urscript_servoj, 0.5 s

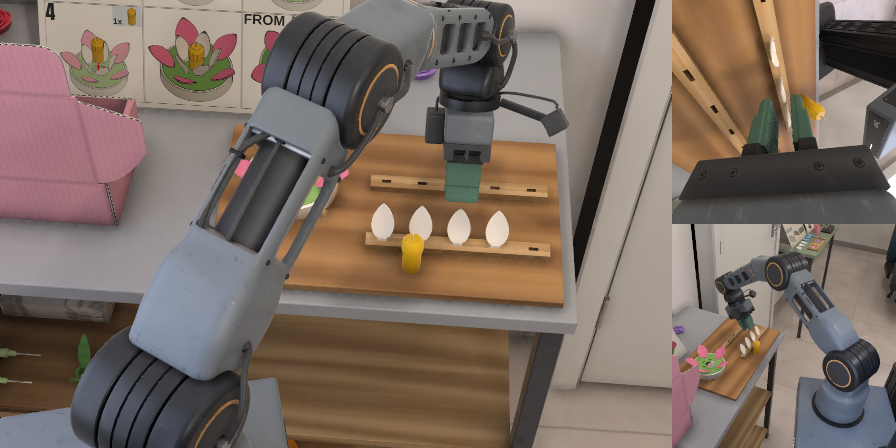R joints 42 53 72 -12 80 -113, 400 -357 93, -44 12 -89, -86 22 46, 18. Torso joints 496. Camera -421 -69 1069, 63 -10 -77, -17 -99 0
servoj([0.7301, 0.9193, 1.2553, -0.2117, 1.4022, -1.9646])
rq_move(207)
set_torso([0.496])

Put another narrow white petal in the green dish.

servoj([0.7398, 0.9201, 1.3053, -0.2140, 1.3307, -1.9583])
